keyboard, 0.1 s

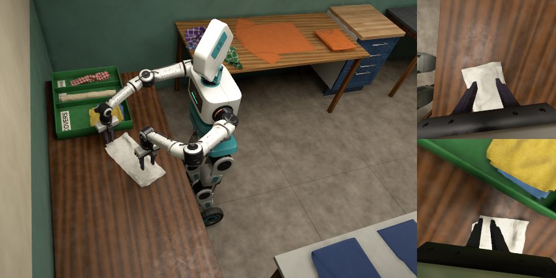R -410 1567 1314, 0 100 0, 77 0 64, 22. L -153 1489 1095, -1 100 0, -77 0 -64, 54. Base. Camera 1606, 9 74 66, 99 -12 0

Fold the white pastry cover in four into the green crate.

R> d10 r13 z18
